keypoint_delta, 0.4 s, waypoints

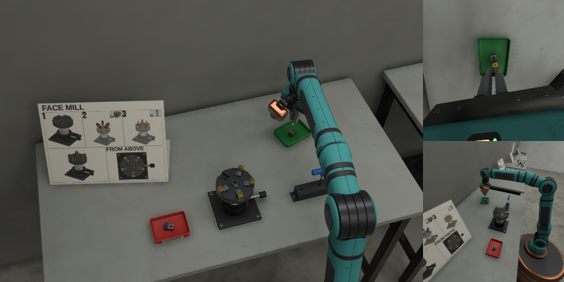R 280 1396 1221, -1 100 -1, 72 0 -69, 9. Camera 2374, -1 78 62, 100 2 0

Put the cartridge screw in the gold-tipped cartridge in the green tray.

R509511508507501495494501508
